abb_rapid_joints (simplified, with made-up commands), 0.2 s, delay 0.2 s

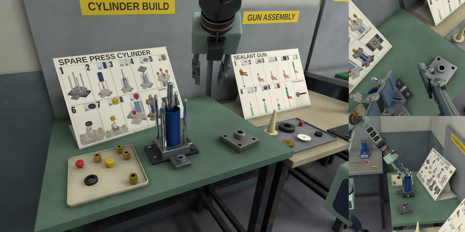R joints 0 15 40 130 -71 50 -55, 461 117 239, 54 -33 -77, -53 -85 -1, 48. Torso joints 388. Base. Camera -9 458 400, 80 -40 -44, -45 -89 -1
MoveAbsJ [-0.3,14.9,40.3,129.9,-70.6,50.0,-55.2], v10, fine, tool0;
g_MoveTo 47.6;
Set_torso [387.7];
Set_base [0.0,0.0,0.0];

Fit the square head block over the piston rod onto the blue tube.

MoveAbsJ [1.8,20.2,36.1,135.6,-75.8,52.3,-38.0], v300, fine, tool0;
g_MoveTo 53.7;
Set_base [-0.1,0.0,0.0];
